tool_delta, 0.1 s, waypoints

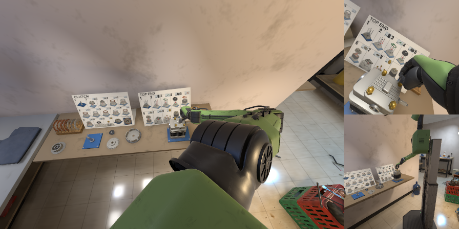R 76 681 462, -11 99 9, -17 -11 98, 0, tips 19 57 116, 22 70 124, 7 56 124, -10 40 59. Base. Head -49 54. Camera 892, 0 81 58, 100 0 0

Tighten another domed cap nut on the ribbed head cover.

R502499488500500499521t496472509i502494501m500512502r500499506 B500500500 E500500
